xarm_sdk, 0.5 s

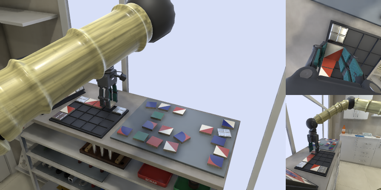R 830 -302 51, 0 0 -100, -95 30 0, 48. Camera -93 -598 630, 86 13 -50, 15 -99 1
arm.set_servo_cartesian([830.3, -301.8, 50.7, 180.0, -0.2, -107.4])
arm.set_gripper_position(361)

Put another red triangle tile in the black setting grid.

arm.set_servo_cartesian([831.1, -301.9, 33.6, 179.9, -0.2, -107.4])
arm.set_gripper_position(316)
